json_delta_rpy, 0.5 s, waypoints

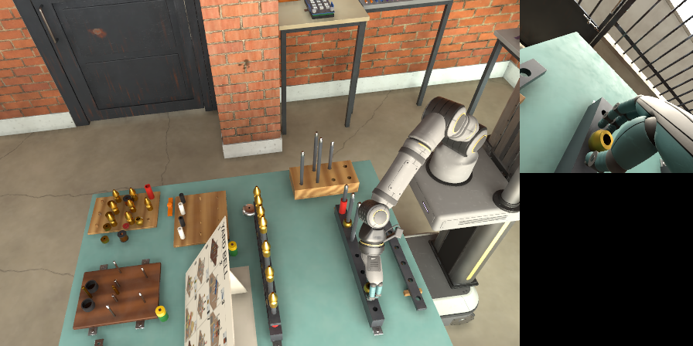R 452 379 62, 4 0 -100, 17 98 0, 33, tips 12 17 105, 20 62 105, 5 63 105. Base. Camera 758 850 1070, -4 -68 -73, -99 12 -5

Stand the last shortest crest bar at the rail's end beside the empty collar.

{"arm": {"position": {"x": -2.2, "y": -4.9, "z": 44.9}, "grip": 0.42, "thumb": {"thumb_x": 0.1, "thumb_y": -0.4, "thumb_z": 0.0}, "index": {"index_x": 0.0, "index_y": 0.2, "index_z": 0.0}, "middle": {"middle_x": 1.0, "middle_y": 0.0, "middle_z": 0.0}}, "base": {"forward": -0.1, "left": 0.0, "turn_left": 0.0}}
